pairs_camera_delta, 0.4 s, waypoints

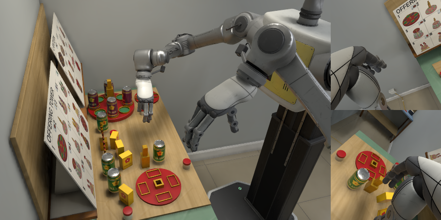R -85 13 1239, -14 80 58, 16 59 -79, 70, tips 12 8 134, 25 94 136, 7 94 135, -11 44 71. L 107 53 674, -3 81 58, 90 -23 37, 104, tips 9 10 133, 25 -112 135, 7 -113 135, -11 -113 131. Base. Camera 948, 4 -81 -59

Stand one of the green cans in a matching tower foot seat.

R: position x=+55 y=+73 z=-28 rotation rx=+0.2 ry=+1.9 rz=-5.0 grip=+1 thumb thumb_x=+0 thumb_y=+0 thumb_z=+0 index index_x=+0 index_y=+0 index_z=+0 middle middle_x=+0 middle_y=+0 middle_z=+0 ring ring_x=+0 ring_y=+0 ring_z=+0 | L: position x=+0 y=+0 z=+0 rotation rx=+0.1 ry=+0.0 rz=+0.1 | base forward=+0 left=+0 turn_left=+0.0
